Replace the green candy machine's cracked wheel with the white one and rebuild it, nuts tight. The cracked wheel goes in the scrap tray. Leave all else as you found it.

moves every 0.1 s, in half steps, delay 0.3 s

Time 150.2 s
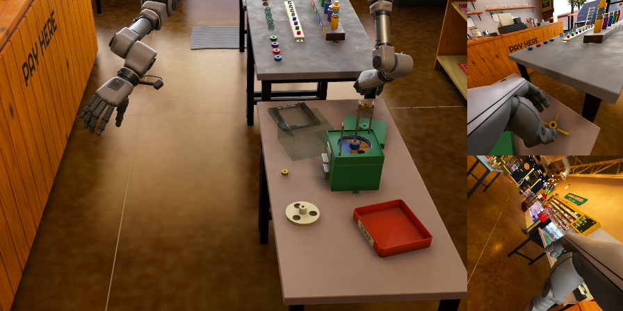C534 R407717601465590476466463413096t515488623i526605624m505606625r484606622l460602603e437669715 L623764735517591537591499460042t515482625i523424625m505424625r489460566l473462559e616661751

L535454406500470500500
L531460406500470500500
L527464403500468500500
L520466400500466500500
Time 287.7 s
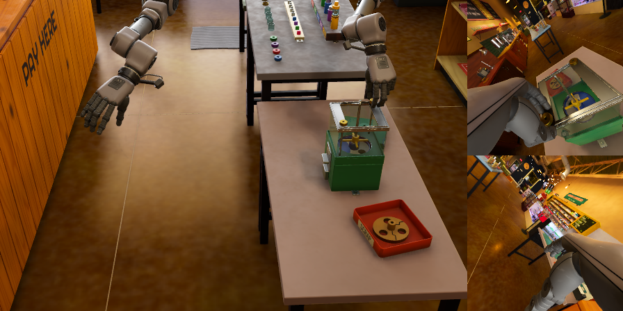C534 R408717601465590476466463413096t515488623i526605624m505606625r484606622l460602603e438669716 L603725649501600500480501598033t515478624i523430625m505429625r489460564l473462558e616661751

L528498486
L524500477t499495500
L509500467
L489500468t501494499
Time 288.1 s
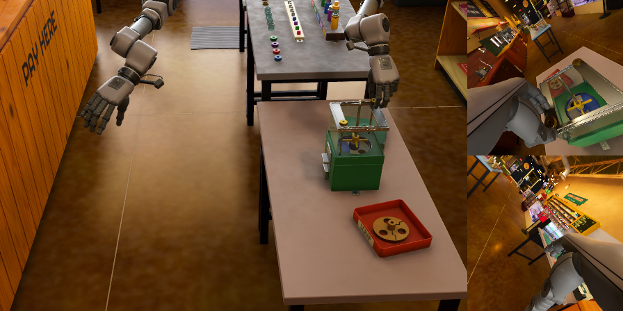C534 R408717601464590476466463413096t515488623i526605624m505606625r484606622l460602603e438669716 L605724646500600500480500598037t515481625i523429625m505429626r489460566l473462559e619659749

L476500474t503494499
L467500489
L463500506t505500500
L474502524t503503501
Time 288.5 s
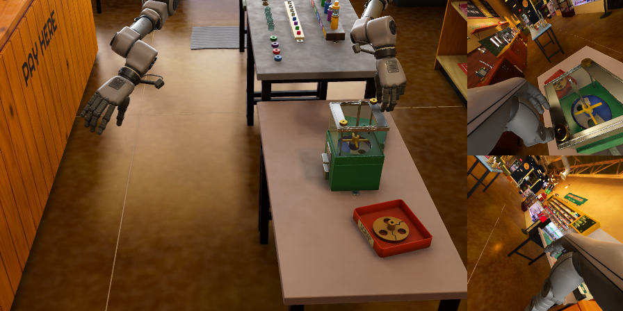C534 R408717601465590476466463413096t515488623i526605624m505606625r484606622l460602603e438669716 L608724640500600501481499598032t511477624i523429625m505429626r489460566l473462559e617662743

L491502533
L509502532t500506501
L522502526t498506501
L533500511t496506501
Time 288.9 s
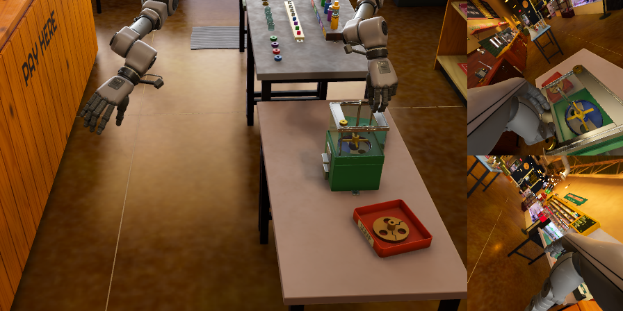C534 R408717601464590476466463413096t515488623i526605624m505606625r484606622l460602603e438669716 L602724641500600500480500598027t517471623i523429625m505429626r489460566l473462559e613665745

L537500494t495502500
L528500478t496498499
L511500467t497496499
L491500468t499494499i500499500
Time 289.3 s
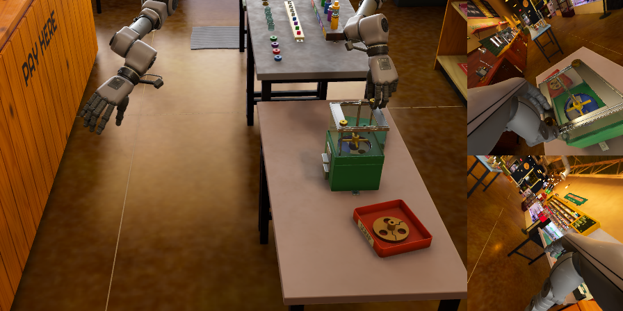C534 R408717601464590476466463413096t515488623i526605624m505606625r484606622l460602603e437669716 L605724646500600500480500598037t518481625i523429625m505429626r489460566l473462559e618660749

L476500474t502495499i500501500m500501499
L467500489t504496500i500499500m500500499
L461500502t506497501
L468500523t506503501i500499500m500499500
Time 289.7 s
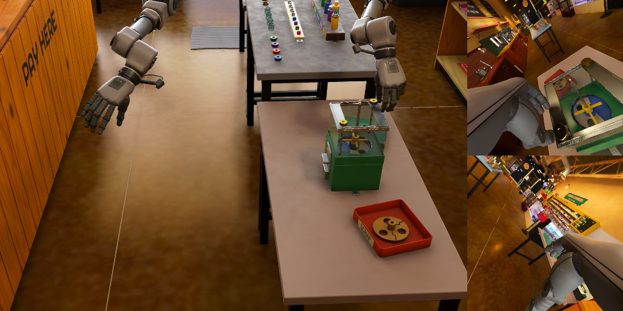C534 R408717601465590476466463413096t515488623i526605624m505606625r484606622l460602603e438669716 L608724641500600500480500598036t511481624i523430625m505429626r489460566l473462559e619660744

L488502537t505505501
L509502536t503507501
L520502529t500507501
L516500525t497506501
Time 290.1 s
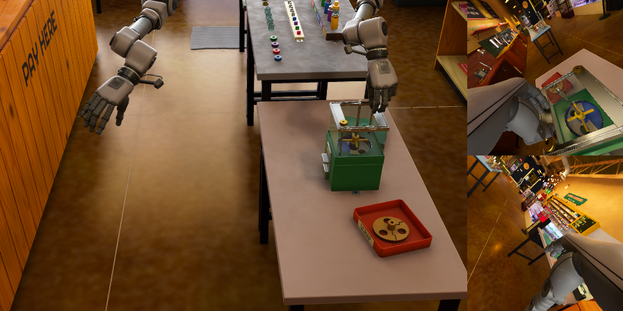C534 R407717601464590476466463413096t515488623i526605624m505606625r484606622l460602603e438669716 L601724641500600500481500598027t515471623i523429625m505429625r489460566l473462559e613665745

L505498519
L496500510t497500500
Lt498498500
L500500502t499497500
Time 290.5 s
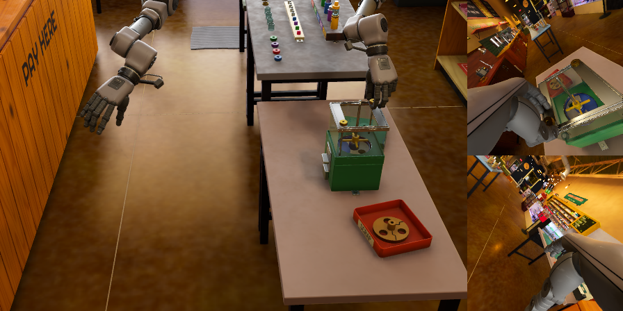C534 R408717601465590476466463413096t515488623i526605624m505606625r484606622l460602603e438669716 L604724648500600500480500598036t517480625i523429625m505429625r489460566l473462559e618660750

hold
hold
hold
L500500498500458500500
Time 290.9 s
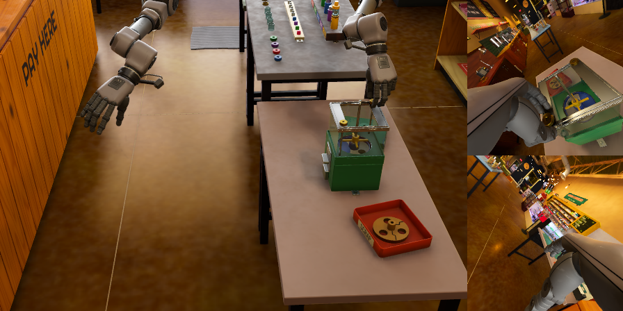C534 R408717601465590476466463413096t515488623i526605624m505606625r484606622l460602603e438669716 L603724649500600500480500598034t515478625i523429625m505429625r489460566l473462559e618660751

L502502498500416500500
L496502499500400500500
L500502498500396500500
L500500498500396498500
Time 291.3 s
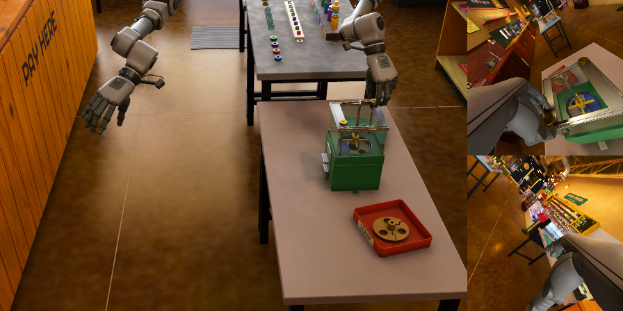C534 R408717601465590476466463413096t515488623i526605624m505606625r484606622l460602603e438669716 L604724649500600500460499592033t516477625i523429625m505429625r489460566l473462559e614663751

L500502500502402498500t500499499i500501500m500501500
L498500498500432498500i500504500m500504500
L499498492500464498500t504497500
L499498492500486500500t506498500i500504500m500504500
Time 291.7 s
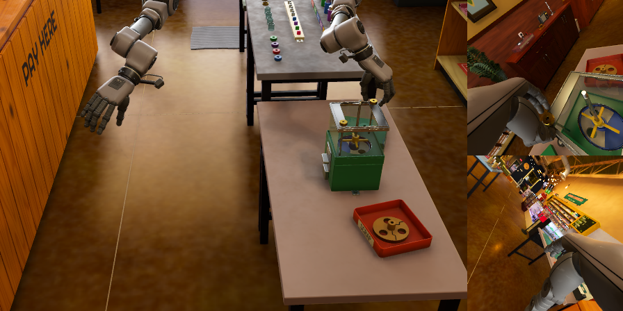C534 R408717601464590476466463413096t515488623i526605624m505606625r484606622l460602603e438669716 L604725649499600500408499539035t512479625i523429625m505429625r489460566l473462559e592676743

L500496490498494500500i500504500m500504500
Li500504500m500504500
Li500505500m500504500
Li500505500m500504501
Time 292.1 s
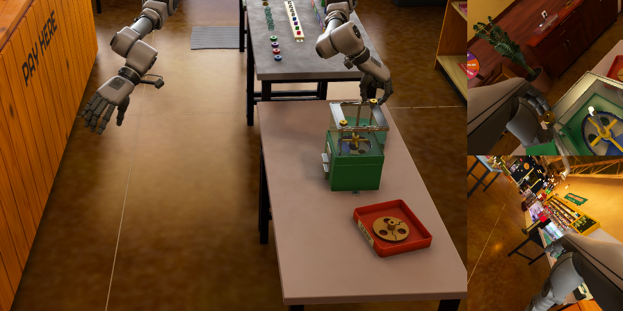C534 R408717602465590476466463413096t515488623i526605624m505606625r484606622l460602603e438669716 L604725650499600501401499516030t508479624i522434625m505434625r489460566l473462559e585678735

L497498491498506502500i500501500m500504501
L497498491498542502500m500505500
L495498491498580502500t508491499i500505498m500503498
L497500495498596502500t507478496i499512497m500508496r500500497l500500498
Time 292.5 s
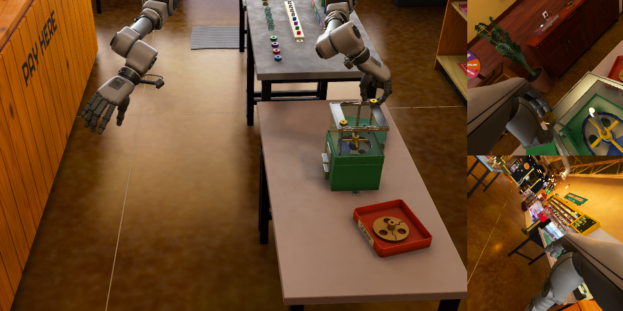C534 R408717602465590476466463413096t515488623i526605624m505606625r484606622l460602603e438669716 L604725650500600501401500516027t507480624i522437626m505439626r489460566l473462559e585679735

L494500497498602502500t505469491i498520494m500513493
L489500494497604504500t504472490i498522492m500511494r500500497l500500497
L483500491497604506500t504477491i498522492m500506497r500500497
L475500492499604508500t505483493i498525492m500505499r500500497l500500498
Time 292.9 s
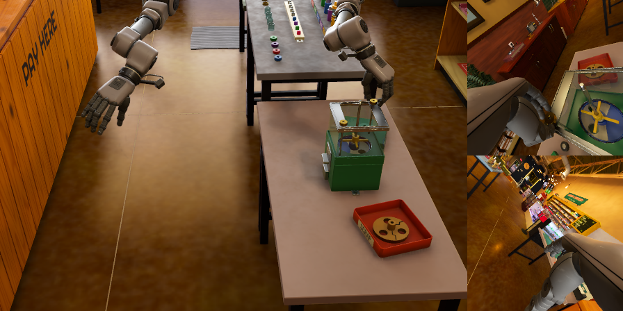C534 R409717601465590476466464413096t515488623i526605624m505606625r484606622l460602603e438669716 L606725650501600501426500567018t514472623i522433627m505445623r489459564l473462558e595674745

L466500495499590508500t502490496i498524492r500500497l500500498
L479506503500478502500t500495499i498524492m500506498r500499497l500500498 B500500500
L474506508t500496499i498523492m500506498r500499497l500499498
Lt501493498l500499498
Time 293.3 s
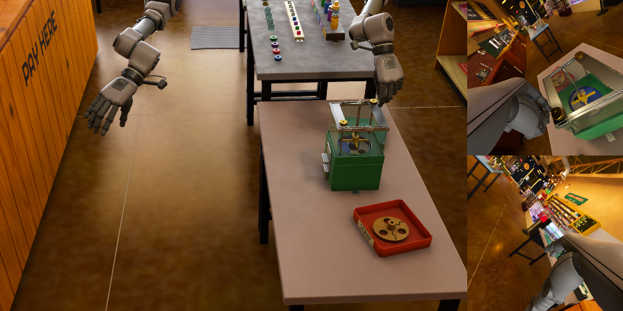C534 R410718601465591476466464413096t515488623i526605624m505606625r484606622l460602603e438669716 L610725649504600501491499600000t518448615i522437626m505453620r489459560l473462555e620658750

Lt501495498m500506498r500499498l500499498
Lt501493497i498519493m500506498l500499498
Li498520493r500499499
Lt498518508i500504500m500493505r500500502l500500501
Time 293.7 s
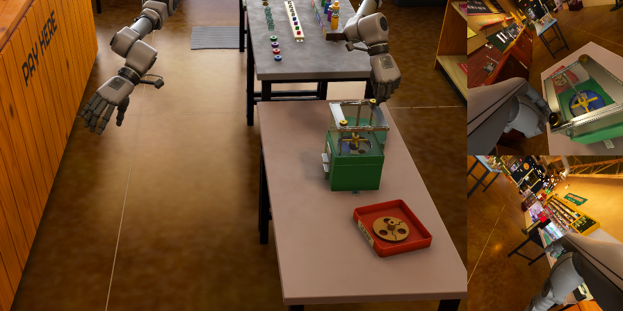C534 R408717601465590476466463413096t515488623i526605624m505606625r484606622l460602603e438669716 L607724648503600501473500596000t517448616i521443626m505456620r488458557l473461553e617660750

Lt498514508i500502499r500502510l501502508
Lt498512507
Lm500496502
Lt498511506l500500502
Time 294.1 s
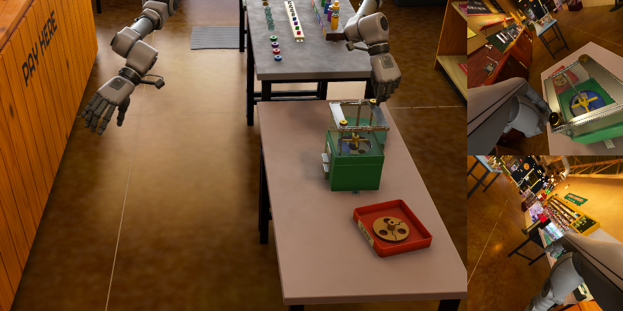C534 R409717601465590476466463413096t515488623i526605624m505606625r484606622l460602603e438669716 L607724648503600501474500596000t517449618i521442627m505454623r488459560l473462554e617660750

Lt498515506i500504498m500492501
Lt498523507i500501498m500489501
Lt498531506i500498498m500487501
Lt498539506i501495499m500486501
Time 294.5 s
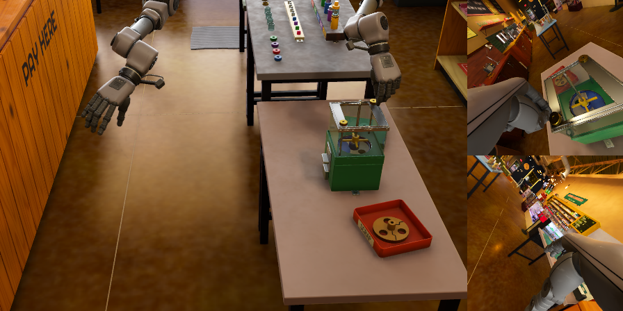C534 R409717601465590476466463413096t515488623i526605624m505606625r484606622l460602603e438669716 L607724648503600501474500596000t517447619i522440627m505452624r489460566l473463559e618660751

Lt500543504i501491500m500488501
Lt502525500i501491500m500491500
Lt501499500i501491501
Lt500488500i501490501
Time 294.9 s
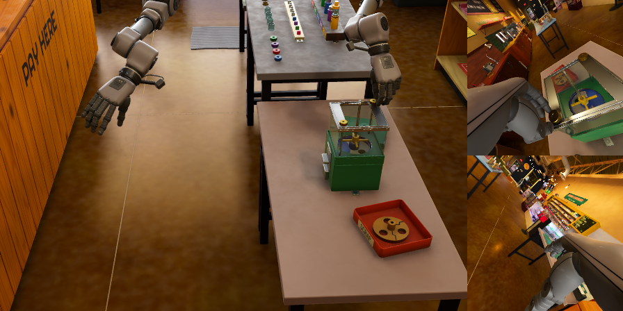C534 R408717601465590476466463413096t515488623i526605624m505606625r484606622l460602603e438669716 L607725649503600501474500596025t514477625i522437625m505436625r489460566l473463560e618660751

Lt500487500i501490502
Li501491502
Li501492502
Li501492501
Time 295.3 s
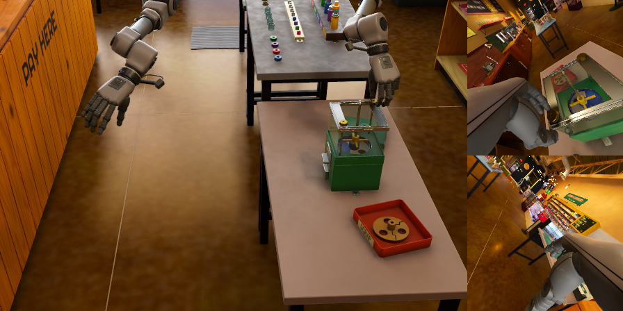C534 R408717601465590476466463413096t515488623i526605624m505606625r484606622l460602603e438669716 L607725649502600501473500596036t515482625i522432624m505430625r489460566l473463560e617660751

Li501492501
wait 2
L502498500i501493502
L502494500
L500494500i500497501
L498498502500496500500i500505499
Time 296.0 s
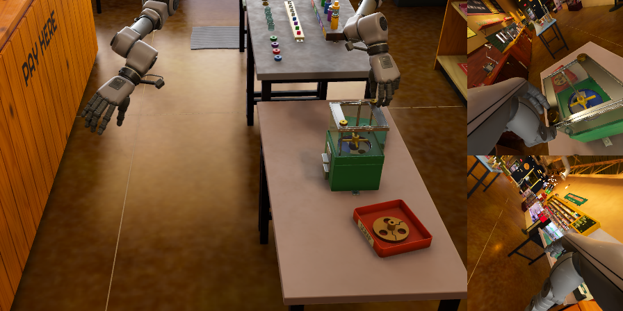C534 R408717601465590476466463413096t515488623i526605624m505606625r484606622l460602603e438669716 L607725649502600501474500596033t515478624i523429625m505429625r489460566l473463560e617660751

L488506502498468502500i499507499
L477514505497442504500t500499500i499506499m500501500
L477512505499448504500t500496500i499507499m500504500
L491506503500470502500t500496500i499506499
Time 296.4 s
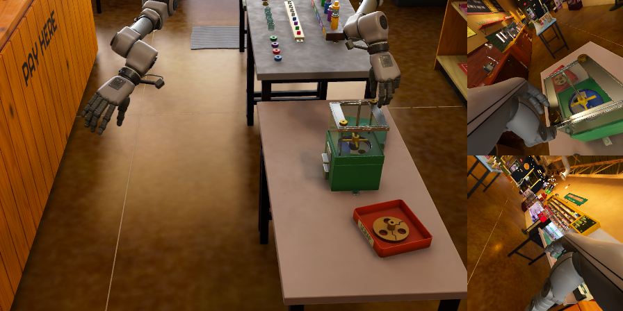C534 R408717601465590476466463413096t515488623i526605624m505606625r484606622l460602603e438669716 L607724649502600501472499596036t515477624i523424626m505429625r489460566l473463560e618660751

L500502500500488500500t500496500i500505500m500502500
Lt500496500i500499500m500499500
Lt500496500
Lt500496500
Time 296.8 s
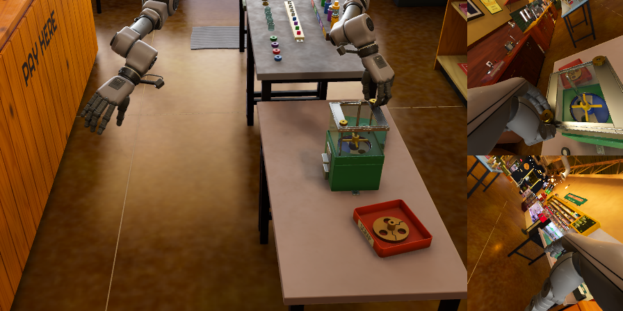C534 R408717601465590476466463413096t515488623i526605624m505606625r484606622l460602603e438669716 L603725650500600500442500582028t515474624i522432625m505431625r489460566l473463560e603669751

Lt500496499i500503500m500503499
L500502500500506500500t500494498i500504499m500504499r500500498l500500499
L500502500500542500500t501493498i500505499m500505499l500500498
L500502502500580502500t501494498i500505499m500505499r500500497
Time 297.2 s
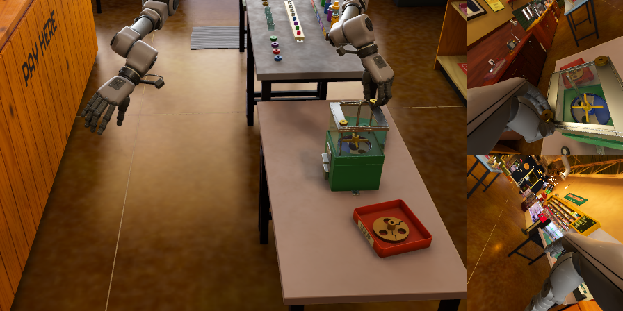C534 R408717601465590476466463413096t515488623i526605624m505606625r484606622l460602603e438669716 L603725650500600500441500581024t515470624i522431625m505430625r489460566l473463560e603670751

L496502501500598502500t500494498i500506499r500500497l500500498
L492502501502600502500t500494499i499507499m500504499l500499498
L486502502501594504500t500493498i499509498m500503499
L479502503499592506500t501492498m500503499r500499499l500499498
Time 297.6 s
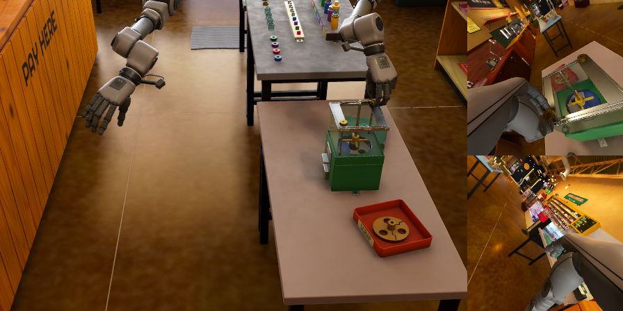C534 R409717601465590476466463413096t515488623i526605624m505606625r484606622l460602603e438669716 L605725650501600501477500597018t516466623i522432625m505433625r489459563l473463558e613663752

L485504504500564502500t502489497i499510498m500502500r500499499
Lt505485495i500505499m500506498r500499499
L496502501500506502500t505482494i500505499m500508497r500500499l500500499
Lt504481493i500506498r500500499
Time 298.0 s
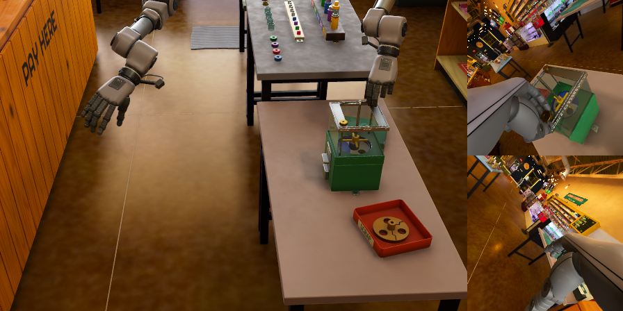C534 R408717601464590476466463413096t515488623i526605624m505606625r484606622l460602603e438669716 L604725650500600500543500590018t513468624i522435625m505435624r488459561l473461555e633646745

Lt505480493m500509497r500500499
Lt504481493m500508497r500500499l500500499
Lt502491498i500503500m500504499
Lt500501500i500500501m500500501r500500501l500500501
Li500499500m500499500r500500501l500500501
Lt500501500
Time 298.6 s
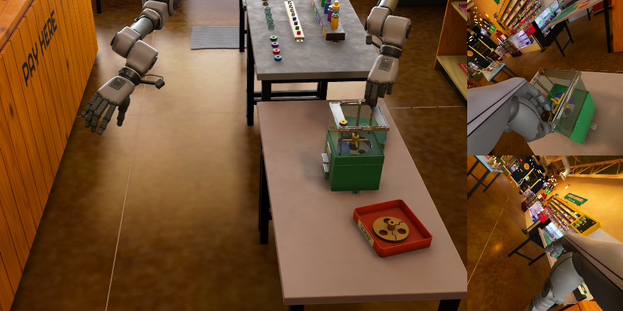C534 R408717601465590476466463413096t515488623i526605624m505606625r484606622l460602603e438669716 L604725650500600500548500588017t514468624i522435625m505435624r488458559l473461554e635643742

Lt500501500i500498499m500499499
Lt500502500i500497500m500498500
Lt501507500i500495500m500495500r500500501l500500501
Lt501509500m500495500r500501503l500501503
Lt501507500r500501504l500501504
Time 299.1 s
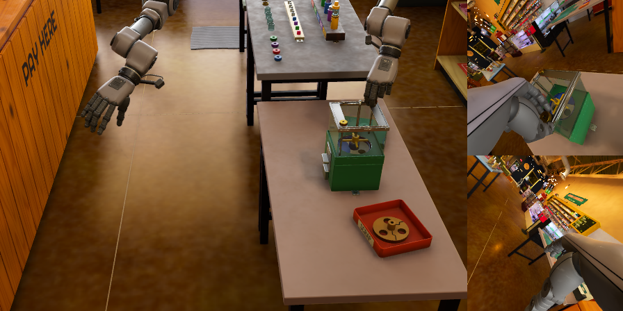C534 R408717601465590476466463413096t515488623i526605624m505606625r484606622l460602603e438669716 L603725650500600500548500588021t513469624i522433625m505433624r488458560l473461554e635643742

Lt501503501m500499501r500501504
Lt501500501l500500502
hold
Lt500499500r500500501
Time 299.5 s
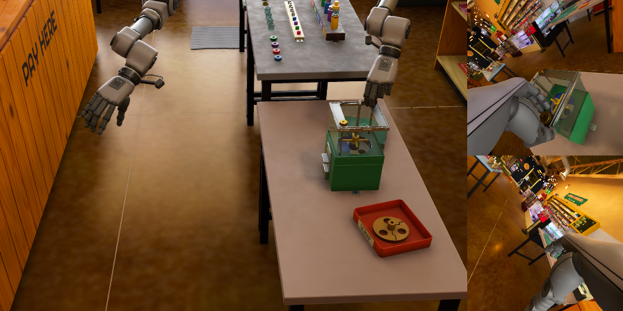C534 R408717601465590476466463413096t515488623i526605624m505606625r484606622l460602603e438669716 L603726650500600500548500588034t514478624i523429625m505428624r489460564l473462558e635643742

hold
L500500500502486500500m500499500
L500500500502468500500
L500500502500458500500
L500500500500454500500
L500500500500454498500m500501500
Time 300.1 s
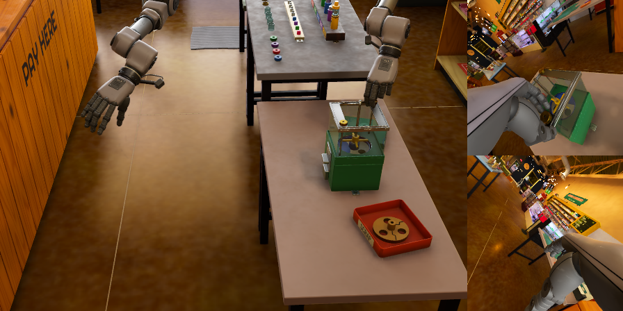C534 R408717601465590476466463413096t515488623i526605624m505606625r484606622l460602603e438669716 L603725650500600501544500590033t515477625i523429625m505428625r489460566l473462559e634644743

L498500498500454498500
L498500500498468500500m500502500
Lm500501500
L502500500500498500500
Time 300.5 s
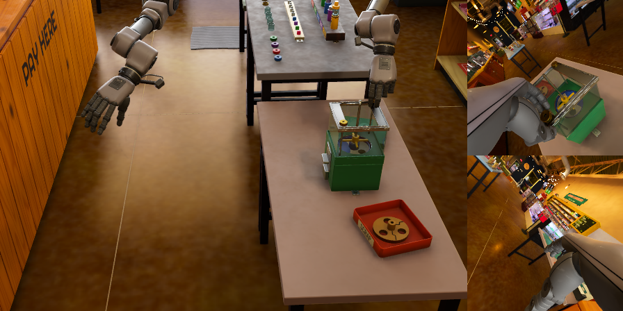C534 R408717601465590476466463413096t515488623i526605624m505606625r484606622l460602603e438669716 L603725650500600501512499599034t515477625i523429625m505428625r489460566l473462559e627651749

hold
hold
L500498500
L501494496
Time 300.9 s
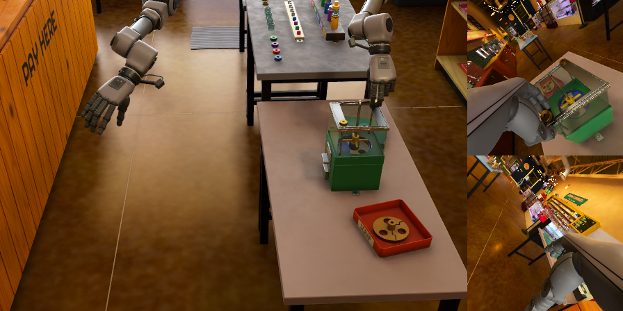C534 R408717601465590476466463413096t515488623i526605624m505606625r484606622l460602603e438669716 L603725650500600500498500600033t515477625i523429625m505429625r489460566l473462559e623655751

L501494494500478498500
L499496492500450498500
L497500495500454500500
L498500498498480500500
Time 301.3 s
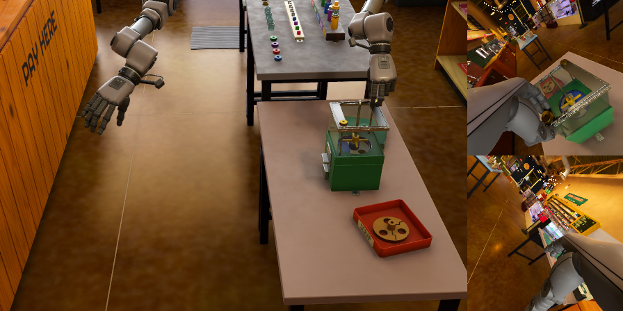C534 R408717601465590476466463413096t515488623i526605624m505606625r484606622l460602603e438669716 L604724650500600501496499600033t515477625i523429625m505429625r489460566l473462559e623655751

hold
hold
hold
hold
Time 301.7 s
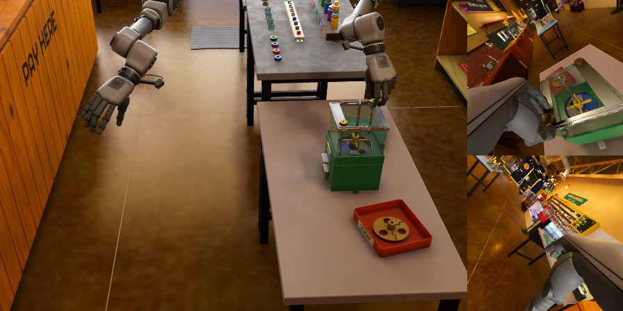C534 R408717601465590476466463413096t515488623i526605624m505606625r484606622l460602603e438669716 L603724649500600500472500596033t515477625i523429625m505429625r489460566l473462559e615662751

hold
hold
L500500502
hold
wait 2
